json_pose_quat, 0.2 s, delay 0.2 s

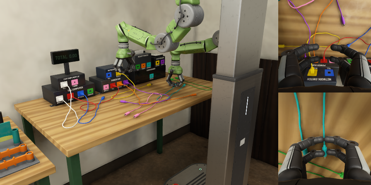R 382 -119 1, 0 -1 -100, 92 40 0, 0, tips 18 -8 131, 18 6 132, -18 12 129, -18 -7 123. L 461 248 146, 0 0 -100, -1 100 0, 27, tips 18 21 131, 18 -21 131, -18 -21 131, -18 21 131. Base. Camera -666 1097 477, 72 -62 -31, -65 -76 -2
{"right": {"position": [0.382, -0.119, 0.001], "rotation": [0.002, 0.547, 0.837, -0.002], "gripper": 0.000, "thumb": [0.018, -0.008, 0.131], "index": [0.018, 0.006, 0.132], "middle": [-0.018, 0.012, 0.129], "ring": [-0.018, -0.007, 0.123]}, "left": {"position": [0.461, 0.248, 0.146], "rotation": [0.002, -0.005, 1.000, 0.001], "gripper": 0.027, "thumb": [0.018, 0.021, 0.131], "index": [0.018, -0.021, 0.131], "middle": [-0.018, -0.021, 0.131], "ring": [-0.018, 0.021, 0.131]}, "base": [0.000, 0.000, 0.000]}

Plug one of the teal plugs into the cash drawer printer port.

{"right": {"position": [0.381, -0.119, 0.019], "rotation": [-0.001, 0.546, 0.838, -0.002], "thumb": [0.018, -0.002, 0.127], "index": [0.018, -0.003, 0.126], "middle": [-0.018, 0.008, 0.127], "ring": [-0.018, -0.008, 0.127]}, "left": {"position": [0.461, 0.248, 0.145], "thumb": [0.018, 0.022, 0.130], "middle": [-0.018, -0.022, 0.131], "ring": [-0.018, 0.022, 0.131]}}
